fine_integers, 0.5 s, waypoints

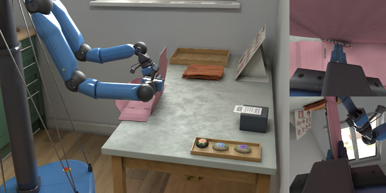R 590 -182 922, 42 91 -3, -90 42 9, 7. L 616 -9 810, 36 -20 -91, -50 -87 0, 0. Base. Camera 270 -1942 1530, 13 92 -37, 99 -15 -3
58984,-18161,92244,-8455,14547,9415,650,61563,-897,80985,28700,-7624,6147,0,0,0,0

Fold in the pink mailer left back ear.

59010,-18088,92116,-8556,14672,9358,49,60733,1951,86630,27229,-5411,6800,1416,9,-9,1
